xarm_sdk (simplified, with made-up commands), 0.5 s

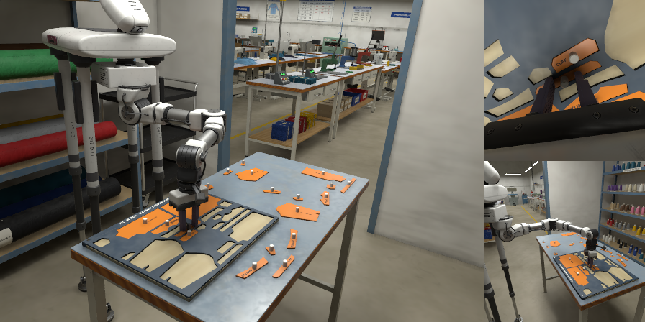R 807 -98 30, -1 0 -100, 3 -100 0, 34. Base. Camera 1651 -632 622, -71 61 -35, 64 77 6
arm.set_servo_cartesian([806.6, -98.2, 29.8, 179.9, 0.4, 2.0])
arm.set_gripper_position(261)
base.move(0.0, 0.0, 0.0)

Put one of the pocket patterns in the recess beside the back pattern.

arm.set_servo_cartesian([797.5, -88.6, 63.8, 179.9, 0.4, 4.7])
